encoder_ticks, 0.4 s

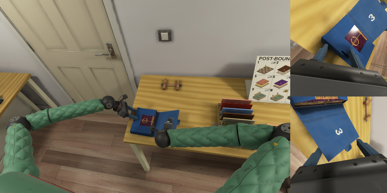R joints 89 40 -119 131 -155 78 19, 645 -106 86, 67 0 -74, 74 0 67, 110. L joints 61 56 -83 110 -90 41 -13, 719 159 43, 17 -65 -74, -85 -48 22, 67. Torso joints 694. Base. Camera 147 -259 1098, 54 29 -79, 28 -95 -16
3060,2508,694,3542,284,2931,2259,110,2746,2686,1102,3295,1023,2516,1904,67,694,0,0,2048

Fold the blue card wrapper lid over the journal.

3087,2432,794,3540,455,3084,2380,110,2749,2685,1099,3297,1013,2519,1909,66,690,0,0,2048
